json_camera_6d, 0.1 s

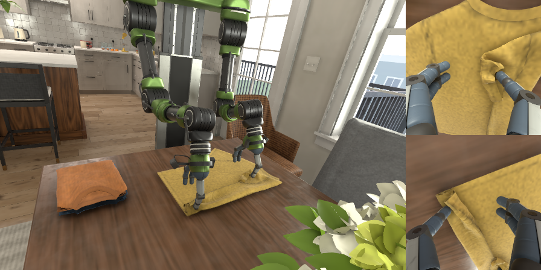R -33 182 657, -20 85 49, -29 -53 80, 83, tips 0 -51 146, 12 50 147, -12 50 147. L 173 128 850, -19 85 49, 50 51 -70, 85, tips 0 51 146, 12 -50 147, -12 -50 147. Base. Camera 465, 12 -91 -39
{"right": {"position": [-0.033, 0.182, 0.657], "rotation": [-0.937, -0.014, -0.349, -0.290, -0.526, 0.799], "gripper": 0.083, "thumb": [0.000, -0.051, 0.146], "index": [0.012, 0.050, 0.147], "middle": [-0.012, 0.050, 0.147]}, "left": {"position": [0.173, 0.128, 0.850], "rotation": [0.844, -0.113, 0.524, 0.502, 0.514, -0.696], "gripper": 0.085, "thumb": [0.000, 0.051, 0.146], "index": [0.012, -0.050, 0.147], "middle": [-0.012, -0.050, 0.147]}, "base": [0.000, 0.000, 0.000]}

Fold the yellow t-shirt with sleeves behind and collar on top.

{"right": {"position": [-0.037, 0.180, 0.662], "rotation": [-0.937, -0.015, -0.350, -0.289, -0.528, 0.798], "gripper": 0.084, "thumb": [0.000, -0.051, 0.146], "index": [0.012, 0.050, 0.147], "middle": [-0.012, 0.050, 0.147]}, "left": {"position": [0.169, 0.125, 0.857], "rotation": [0.844, -0.114, 0.524, 0.501, 0.516, -0.695], "gripper": 0.085, "thumb": [0.000, 0.051, 0.146], "index": [0.012, -0.050, 0.147], "middle": [-0.012, -0.050, 0.147]}, "base": [0.000, 0.000, 0.000]}
